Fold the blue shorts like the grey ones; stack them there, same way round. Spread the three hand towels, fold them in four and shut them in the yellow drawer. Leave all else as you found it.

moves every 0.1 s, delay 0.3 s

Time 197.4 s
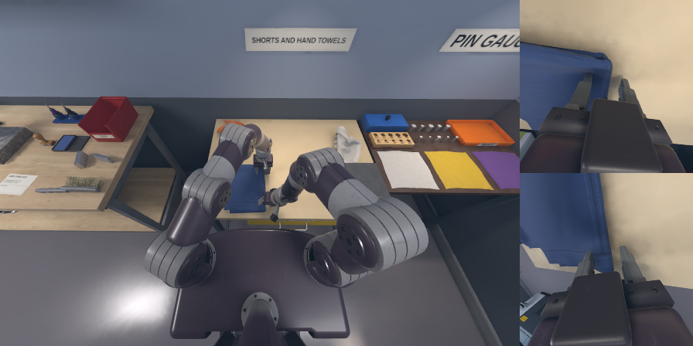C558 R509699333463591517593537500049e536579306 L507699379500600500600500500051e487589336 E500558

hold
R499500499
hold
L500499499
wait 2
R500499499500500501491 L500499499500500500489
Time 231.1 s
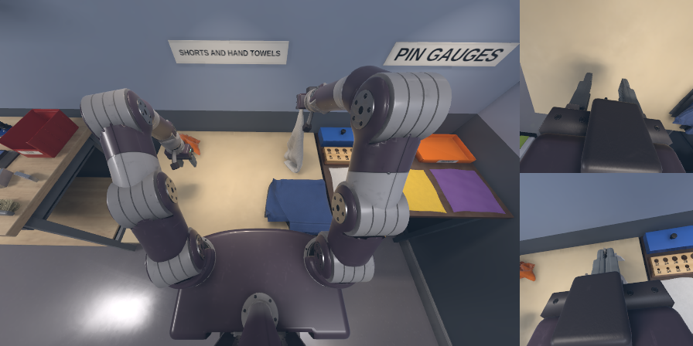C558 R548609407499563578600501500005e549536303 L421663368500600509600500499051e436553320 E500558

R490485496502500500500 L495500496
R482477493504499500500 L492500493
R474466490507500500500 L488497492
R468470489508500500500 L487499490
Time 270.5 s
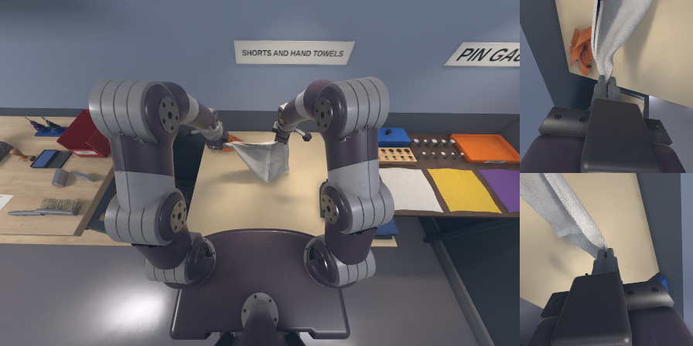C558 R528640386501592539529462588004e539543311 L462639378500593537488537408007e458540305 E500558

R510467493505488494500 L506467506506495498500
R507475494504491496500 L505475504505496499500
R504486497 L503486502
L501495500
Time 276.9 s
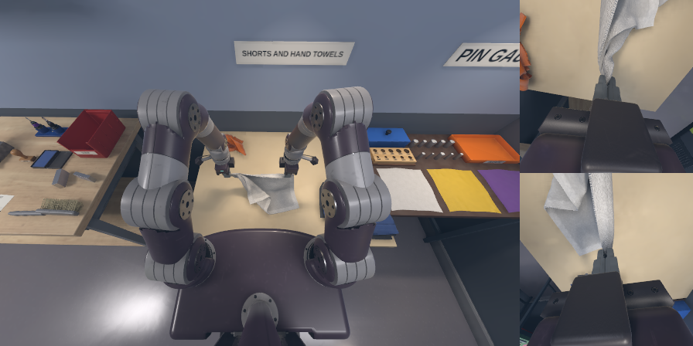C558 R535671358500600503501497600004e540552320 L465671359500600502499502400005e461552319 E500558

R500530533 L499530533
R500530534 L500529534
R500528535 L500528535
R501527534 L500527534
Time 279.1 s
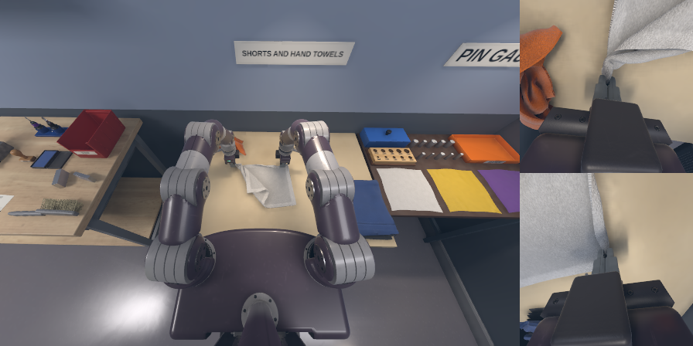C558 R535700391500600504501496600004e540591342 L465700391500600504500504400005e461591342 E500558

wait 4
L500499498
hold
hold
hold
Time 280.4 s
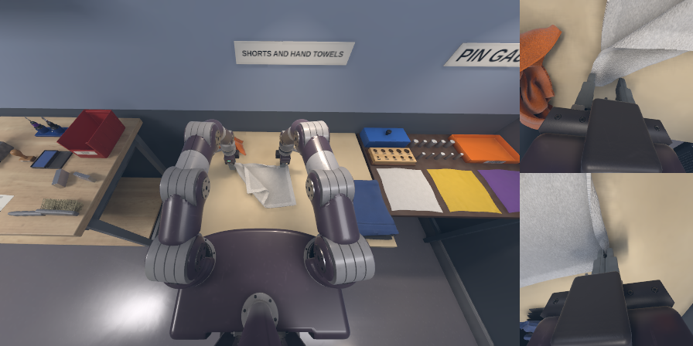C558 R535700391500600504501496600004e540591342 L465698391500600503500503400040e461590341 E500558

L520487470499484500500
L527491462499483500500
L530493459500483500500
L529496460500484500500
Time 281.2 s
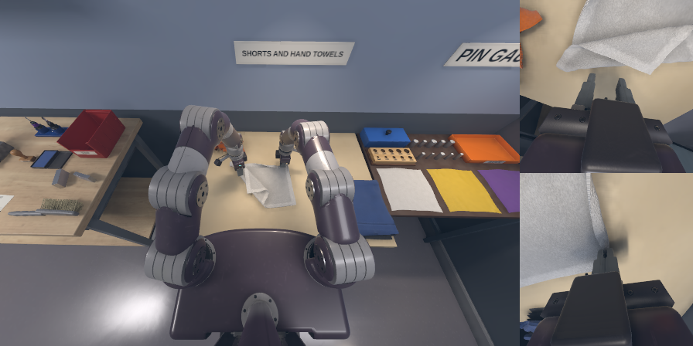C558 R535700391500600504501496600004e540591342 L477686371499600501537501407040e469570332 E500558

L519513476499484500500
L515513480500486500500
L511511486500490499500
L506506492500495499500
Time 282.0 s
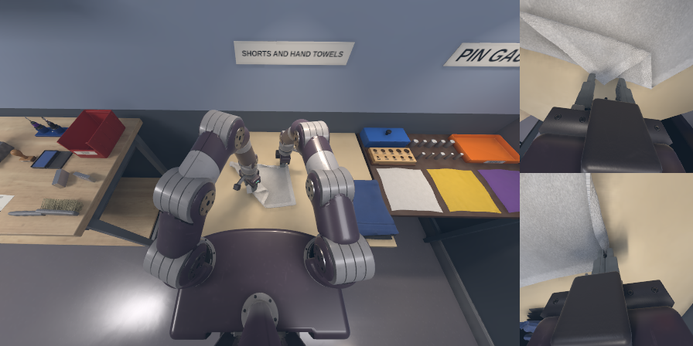C558 R535700391500600504501496600004e540591342 L491693353500600500570500429040e481571327 E500558

L499505498
L498511497
L498513497
L498512497
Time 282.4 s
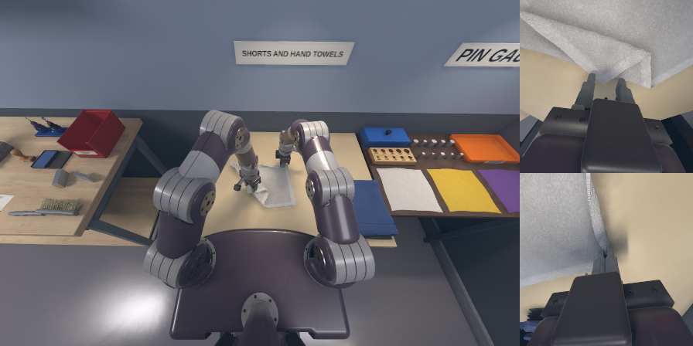C558 R535700391500600504501496600004e540591342 L491693353500600500570500429040e481571327 E500558

L498512496
L498512496
L498508497
hold
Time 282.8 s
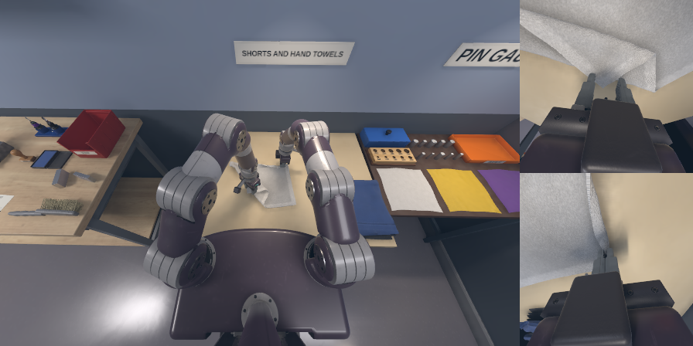C558 R535700391500600504501496600004e540591342 L491698352500600500570500429040e481575329 E500558

hold
hold
hold
hold
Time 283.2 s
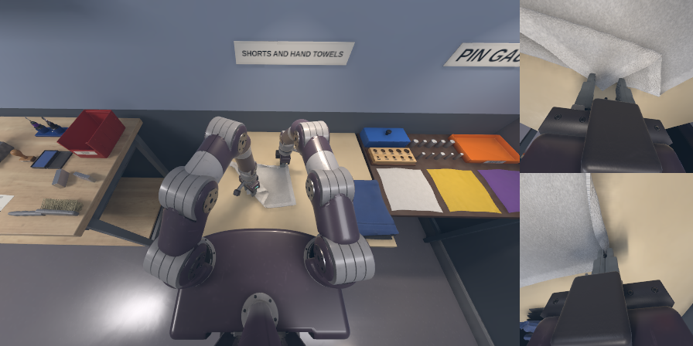C558 R535700391500600504501496600004e540591342 L490702351500600500570500429040e481578330 E500558

L500499499500500500490
L500499499500500500490
hold
L500500499500500500503
L500500499500500500494
L499499499500500500490
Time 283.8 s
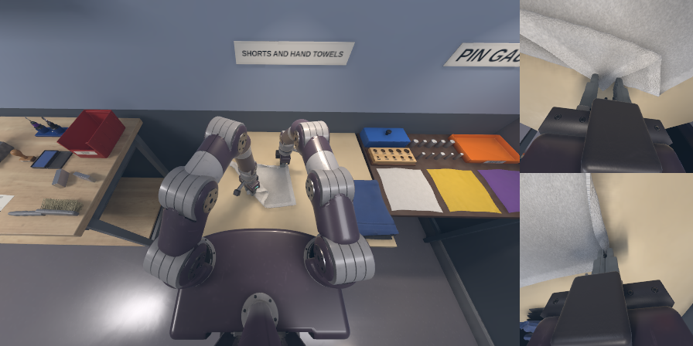C558 R535700391500600504501496600004e540591342 L490701351500600500570500429030e482578329 E500558

L499499499
L499499499500500500503
L500500499500500500494
L500500499500500500490
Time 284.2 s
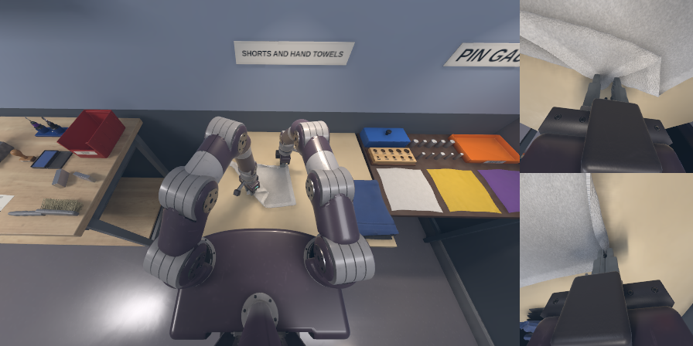C558 R535700391500600504501496600004e540591342 L490702351500600500570500429023e481578330 E500558

hold
L499499499500500500503
L499499499500500500494
L500499499500500500490
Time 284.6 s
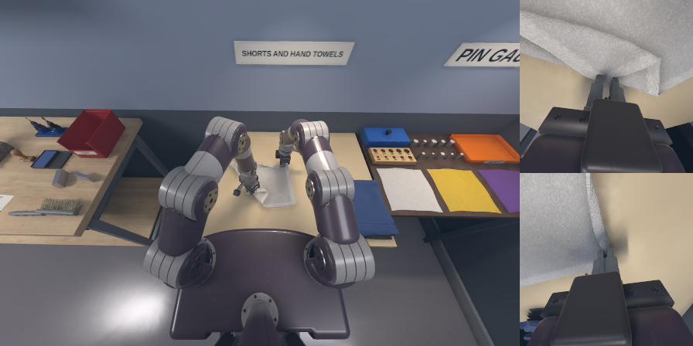C558 R535700391500600504501496600004e540591342 L490702351500600500570500429016e481578330 E500558

hold
L500500499500500500503
L500500499500500500495
hold
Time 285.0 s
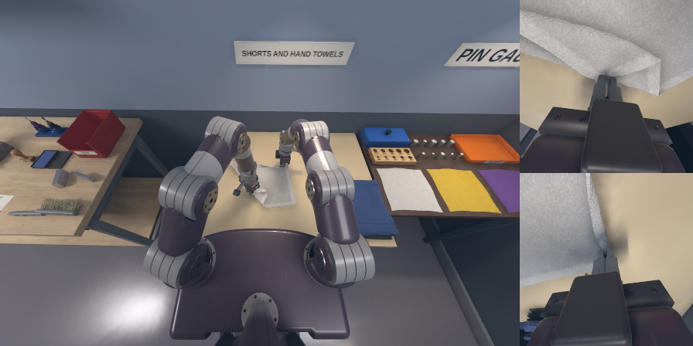C558 R535700391500600504501496600004e540591342 L490701351500600500570500429009e481578330 E500558

L499499499
hold
hold
hold
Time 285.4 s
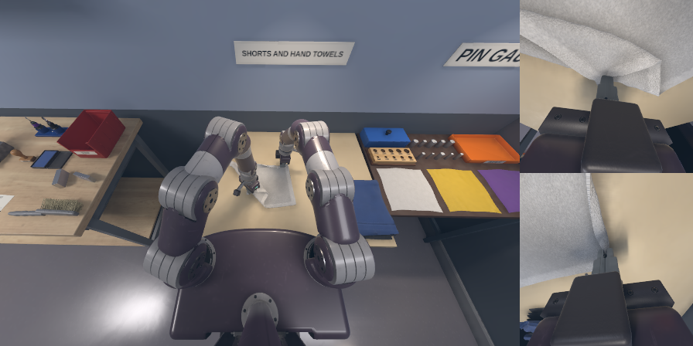C558 R535700391500600504501496600004e540591342 L490702351500600500570500429000e481578330 E500558

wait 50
L498492498
L495484496
L491478493
L488476490
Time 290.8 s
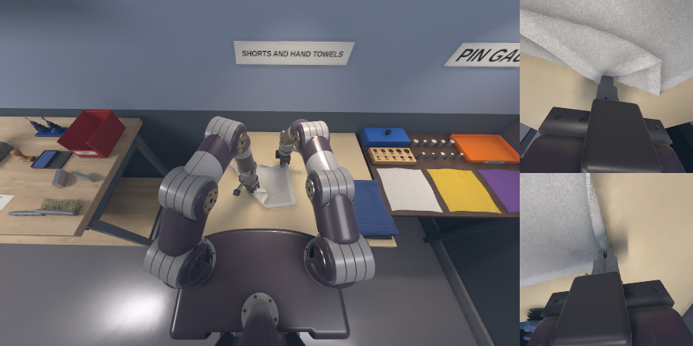C558 R535700391500600504501496600004e540591342 L490701351500600500570500429000e481578330 E500558

L486481489500499500500
L485488488
L483496485500499500500
L481500482500498500500
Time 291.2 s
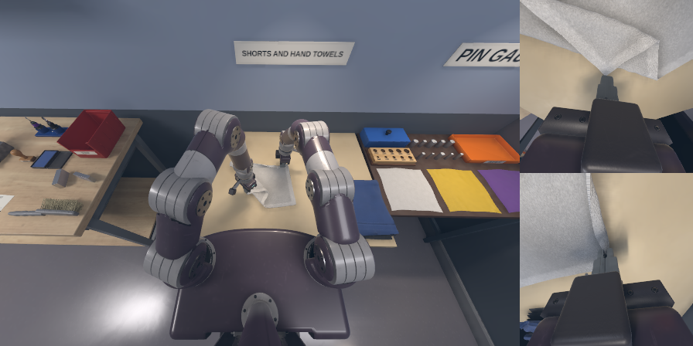C558 R535700391500600504501496600004e540591342 L486692348500600500570500429000e478570327 E500558

L479502481500497500500
L479504479
L480505481500498501500
L480507483500497501500
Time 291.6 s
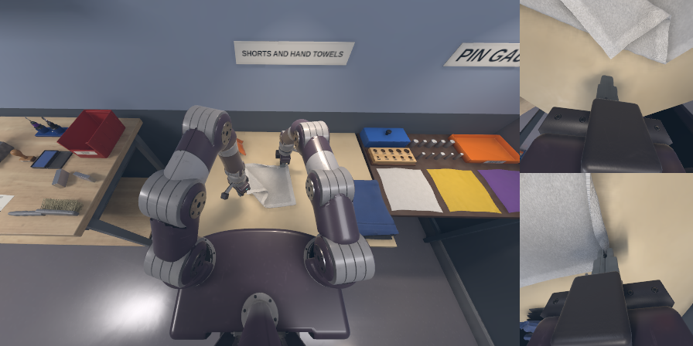C558 R535700391500600504501496600004e540591342 L479691342501600500572500431000e474566325 E500558

L482511485500497500500
L484515487500497500500
Re500502499 L487516490e492515513
L491513494500499500500
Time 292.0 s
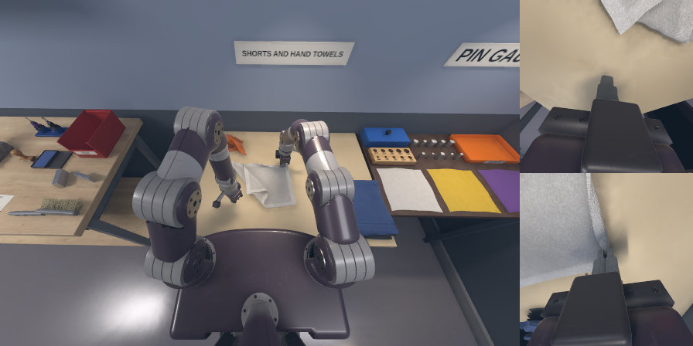C558 R535700391500600504501496600004e540591342 L470694335500600500575500434000e469567325 E500558

L495508496
hold
L500499499
hold
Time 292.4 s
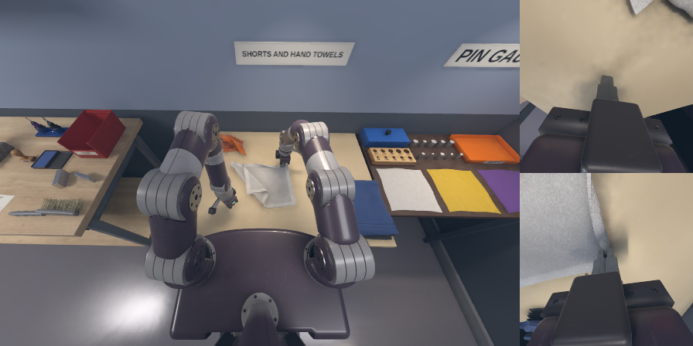C558 R535700391500600504501496600004e540592342 L466700331501600500576500435000e465573329 E500558

hold
hold
L505494503500500500509
L510488507500501500525
L514483511500502500500
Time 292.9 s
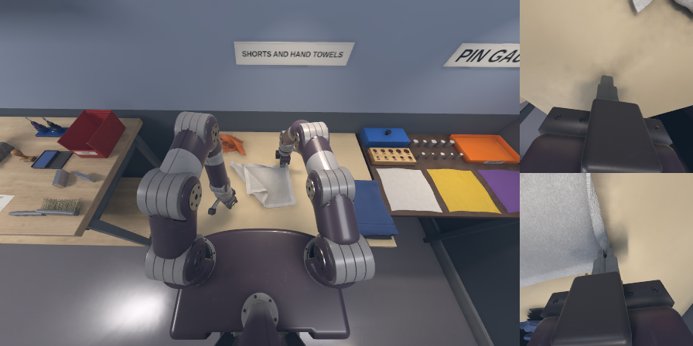C558 R535700391500600504501496600004e540592342 L465701331500600500576500435000e465573330 E500558

Re500502501 L518481514500503500515e511486487
L521484516500503500500e513490488
L522490517500503500500e514496494
L525495519e515502500
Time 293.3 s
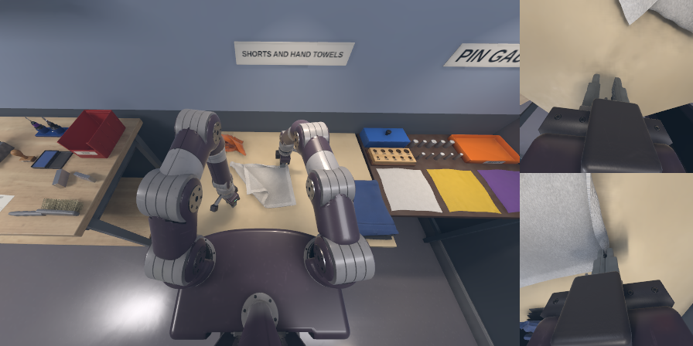C558 R535700391500600504501496600004e540592342 L469697334500600500575500434025e467570328 E500558

L527500521500502500500
L527502522
L526504521500502500500
R500499499 L521507516
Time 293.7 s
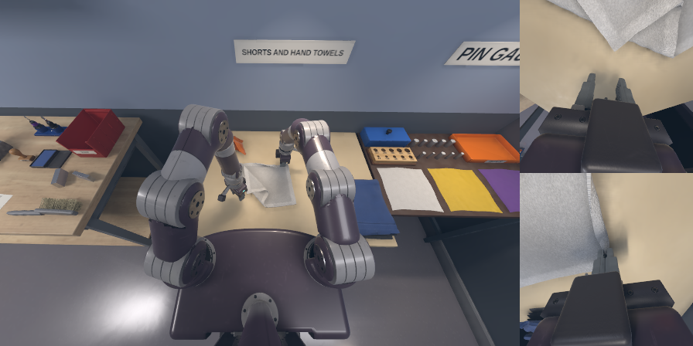C558 R535698391500600504501496600004e540590342 L478690342500600500573500431040e473565325 E500558

L514510510501501499500
L507514505
L502516502
L500511500
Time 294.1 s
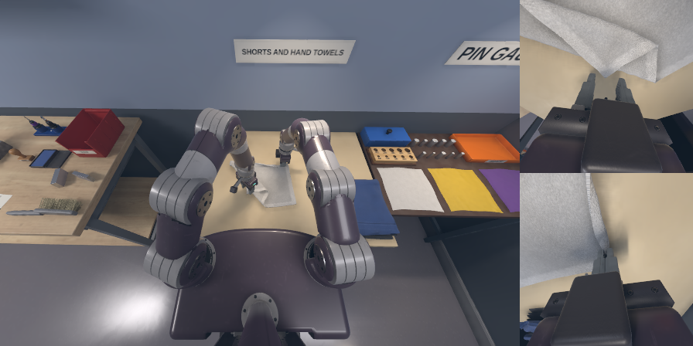C558 R535698391500600504501496600004e540590341 L488692350499600499571500430040e479570326 E500558

L500503499500500500500
L500499499
hold
hold
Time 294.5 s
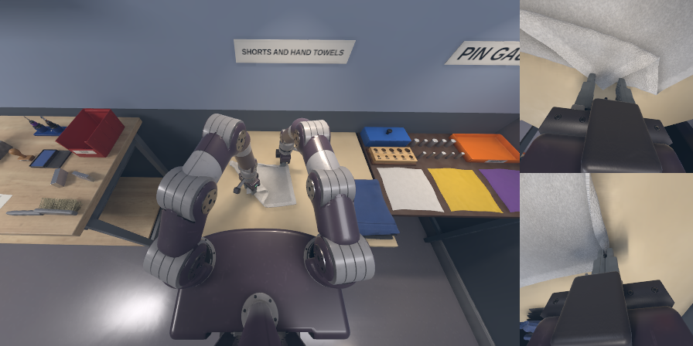C558 R535698391500600504501496600004e540590341 L490698352500600500571500429040e481575329 E500558

L499502499
L499504499
L500505499
L500505499
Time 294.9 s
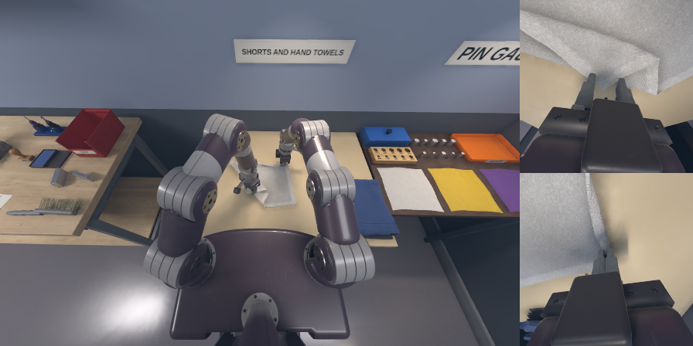C558 R535698391500600504501496600004e540590342 L490698352500600500571500429040e481575329 E500558

L500505499
L500505499
L500498499
hold
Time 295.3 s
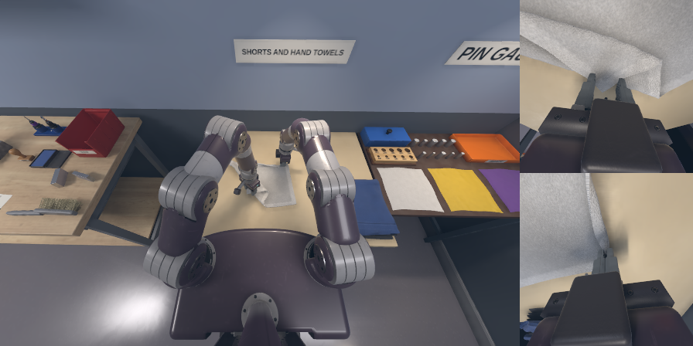C558 R535698391500600504501496600004e540590342 L490701352500600500571500429040e481577329 E500558

hold
hold
hold
hold
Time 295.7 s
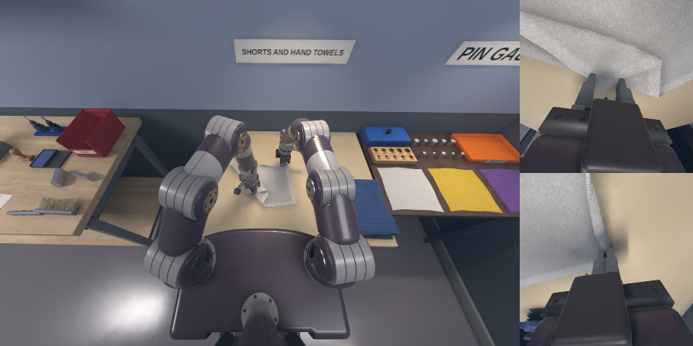C558 R535698391500600504501496600004e540590342 L491700352500600500571500429040e482577330 E500558

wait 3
L499500499
L499500499500500500490
L500501499500500500490
L500500499500500500503
hold
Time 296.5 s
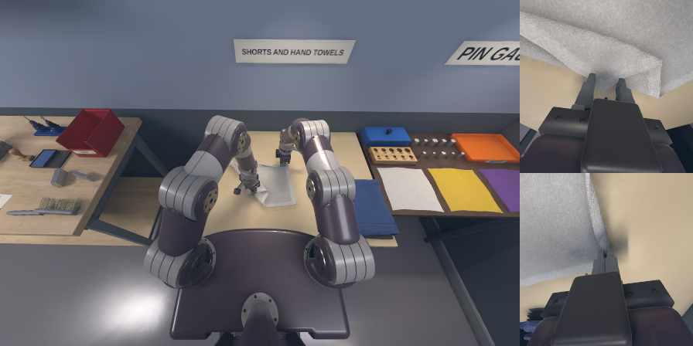C558 R535698391500600504501496600004e540590342 L490700352500600500571500429038e481577329 E500558

L499500499500500500490
L499501499500500500490
hold
L500500498
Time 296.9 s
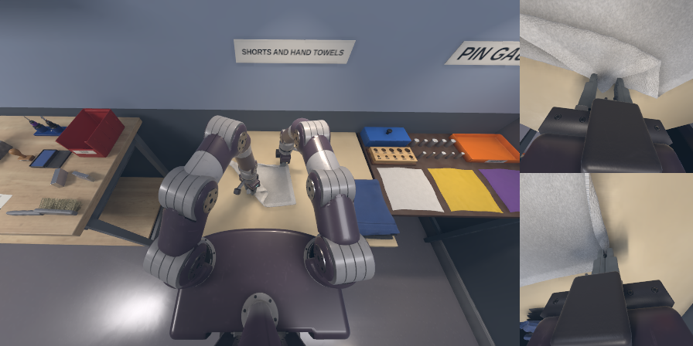C558 R535698391500600504501496600004e540590342 L490700352500600500571500429032e481577330 E500558

L500500498500500500493
hold
L499500499
hold
L500500499500500500493
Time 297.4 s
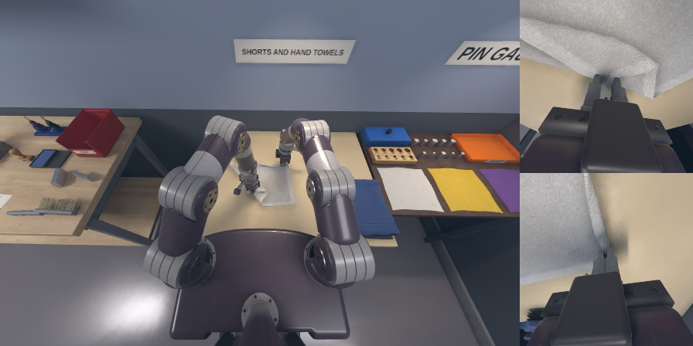C558 R535698391500600504501496600004e540590342 L490700352500600500571500429017e481577329 E500558

hold
hold
L499501499
L499500499500500500494
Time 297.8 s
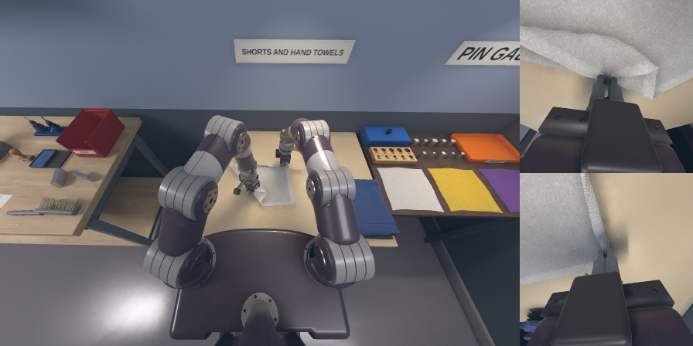C558 R535698391500600504501496600004e540590342 L490700352500600500571500429012e481577329 E500558

L499500498500500500494
hold
hold
hold
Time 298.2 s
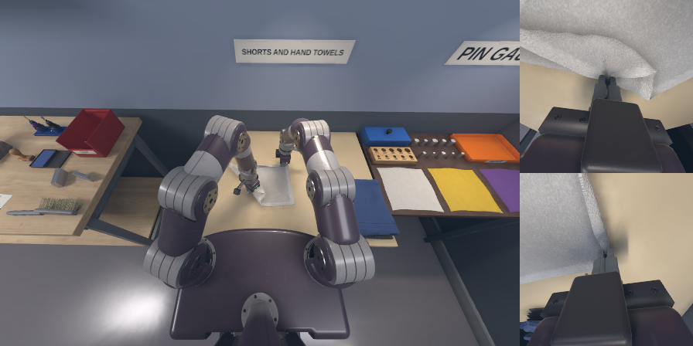C558 R535698391500600504501496600004e540590342 L490700352500600500571500429007e481577329 E500558

hold
L500500499
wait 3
L497493497
L494485495
L491479492
L488477489499501500500
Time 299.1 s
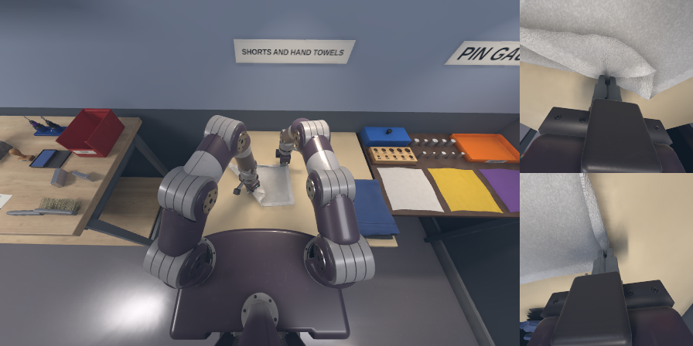C558 R535698391500600504501496600004e540590342 L490700351500600500571500429007e481577329 E500558

L486480487
L484487487
L482495485500499501500
L481500482500498501500
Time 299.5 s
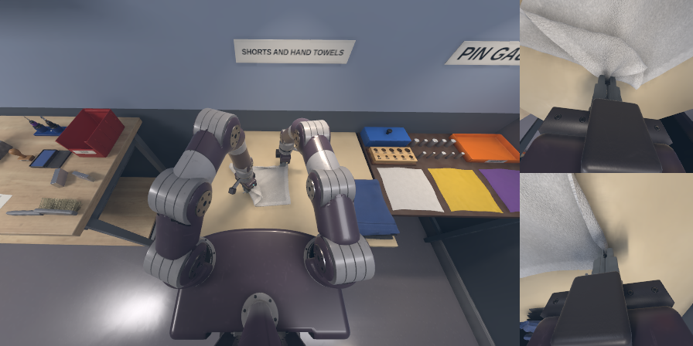C558 R535698391500600503501497600004e540590342 L486691348500600500570500429007e478569326 E500558

L479503479499497500500
L478504479499497500500
L478505479499497501500
L479507480499498501500
